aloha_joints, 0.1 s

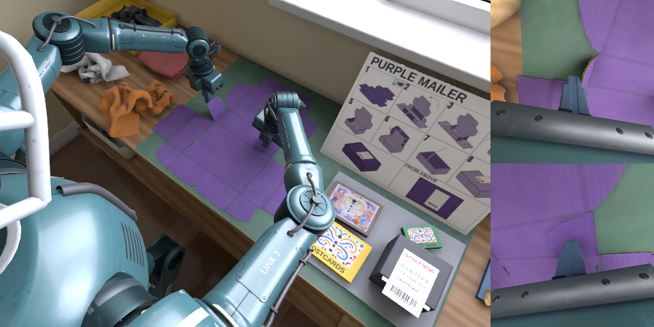R joints 71 3 -83 47 -99 72 -139, 572 16 745, 2 23 -97, 2 -97 -23, 0. L joints 93 32 -115 67 102 -68 31, 573 246 786, 1 -1 -100, -2 -100 1, 0. Torso joints 317. Base. Camera 147 -279 1480, 38 35 -85, 63 -78 -4
[1.618, 0.563, -2.015, 1.165, 1.785, -1.193, 0.538, 0.00, 1.245, 0.051, -1.445, 0.823, -1.721, 1.259, -2.417, 0.00, 0.317, 0.000, 0.000, 0.000]

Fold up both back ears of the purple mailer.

[1.609, 0.537, -1.994, 1.167, 1.826, -1.168, 0.551, 0.00, 1.237, 0.043, -1.448, 0.809, -1.722, 1.248, -2.425, 0.00, 0.317, 0.000, 0.000, 0.000]
